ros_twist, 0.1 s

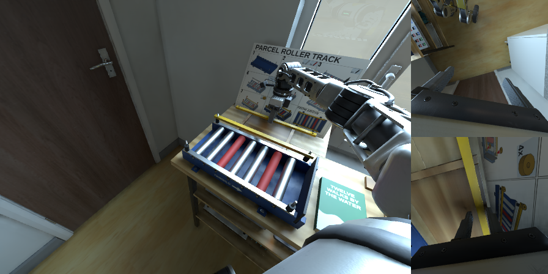R 518 -533 31, 0 0 -100, 51 -86 0, 31. L 360 329 340, 0 0 -100, 0 100 0, 110. Base. Head -23 44. Camera 116 -32 449, 67 -28 -69, -39 -92 0

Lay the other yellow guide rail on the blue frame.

right_twist: {linear: {x: -0.001, y: -0.002, z: -0.008}, angular: {x: 0.00, y: 0.00, z: 0.00}}
right_gripper: {position: 0.031}
left_twist: {linear: {x: 0.000, y: 0.000, z: 0.000}, angular: {x: 0.00, y: 0.00, z: 0.00}}
left_gripper: {position: 0.110}
cmd_vel: {linear: {x: 0.000, y: 0.000}, angular: {z: 0.00}}
head: {pan: 0.00, tilt: 0.00}
